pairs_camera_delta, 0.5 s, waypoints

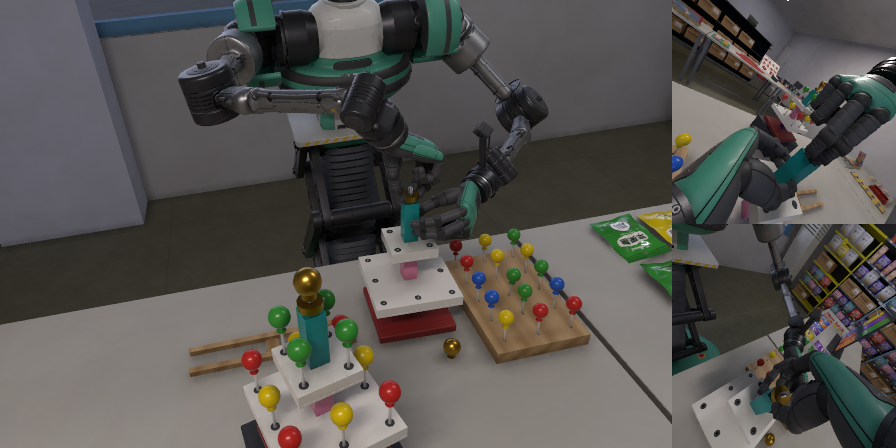R 126 -53 916, 5 83 56, 82 -35 45, 20, tips 16 31 124, 23 65 124, 10 66 125, -10 40 63, -21 39 57. L 143 -5 950, -95 31 2, -16 -55 82, 21, tips 14 -28 124, 23 -63 126, 6 -64 125, -10 -43 56, -22 -42 51. Base. Camera 754, -6 -83 -56

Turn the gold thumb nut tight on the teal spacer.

R: position x=+0 y=+0 z=-1 rotation rx=+2.9 ry=+47.0 rz=+31.6 grip=-15 thumb thumb_x=+2 thumb_y=+22 thumb_z=-8 index index_x=+0 index_y=-8 index_z=-2 middle middle_x=-4 middle_y=-12 middle_z=-4 ring ring_x=+0 ring_y=+0 ring_z=-5 little little_x=+0 little_y=+1 little_z=-4 | L: position x=+0 y=+1 z=+0 rotation rx=+0.0 ry=+0.0 rz=+0.0 grip=-15 thumb thumb_x=+1 thumb_y=-21 thumb_z=-6 index index_x=-2 index_y=+15 index_z=-5 middle middle_x=-1 middle_y=+9 middle_z=-4 ring ring_x=+0 ring_y=+1 ring_z=+0 little little_x=+1 little_y=+1 little_z=+1 | base forward=+0 left=+0 turn_left=+0.0
